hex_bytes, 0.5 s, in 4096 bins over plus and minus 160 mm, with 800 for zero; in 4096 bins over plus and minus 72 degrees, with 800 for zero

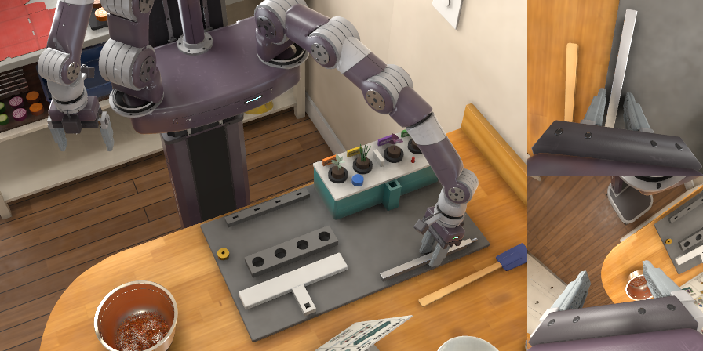R -443 1148 1052, 0 100 0, 100 0 -4, 94. L 337 1487 958, -20 96 -18, -39 9 92, 34. Base. Camera 1519, -4 77 64, 100 5 0

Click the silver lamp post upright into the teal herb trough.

80080080080080080000080280A80A800800800FFF800800800
